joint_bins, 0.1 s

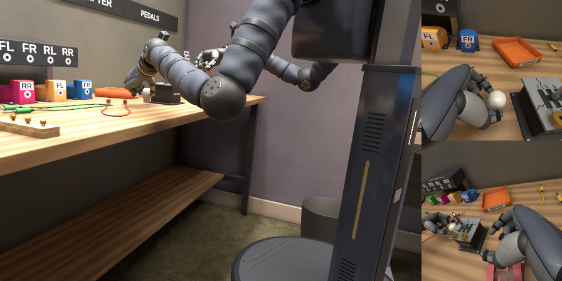R joints 39 14 -29 89 71 -66 28, 563 40 893, -33 75 -57, 91 41 0, 17, tips 15 25 125, 15 69 125, 6 44 74, -10 40 66, -21 39 60. L joints -3 31 7 114 37 -55 55, 541 303 794, 39 -60 -70, -84 -54 0, 17, tips 15 -24 124, 15 -67 125, 7 -45 63, -10 -43 56, -22 -42 51. Torso joints 609. Base. Camera -369 846 882, 71 -67 -22, -67 -74 7

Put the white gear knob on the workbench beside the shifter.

128 128 128 128 128 128 128 44 128 128 128 128 128 128 128 128 128 128 128 128 128 128 128 128 128 127 126 128 130 127 6 128 128 128 128 128 128 128 128 128 128 128 128 128 128 128 128 128 128 128
